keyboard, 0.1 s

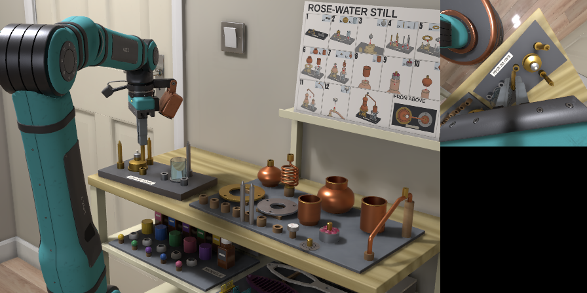R -204 478 1609, 0 100 -1, -33 1 94, 9. Camera 598, 0 29 96, 100 0 0

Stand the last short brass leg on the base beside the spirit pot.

> f3 x9
